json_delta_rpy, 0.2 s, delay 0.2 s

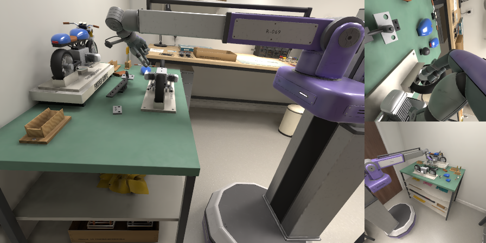R 695 -281 991, -60 1 -80, 7 -100 -6, 61, tips 15 10 122, 24 88 123, 7 84 123, -9 31 78, -18 32 70. Base. Camera 603 656 1201, -11 -87 -48, -99 7 11

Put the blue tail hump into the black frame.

{"arm": {"position": {"x": -4.0, "y": -49.5, "z": 4.2}, "rotation": {"roll": 2.4, "pitch": -3.8, "yaw": 8.4}, "index": {"index_x": 0.3, "index_y": -0.9, "index_z": -0.2}}}
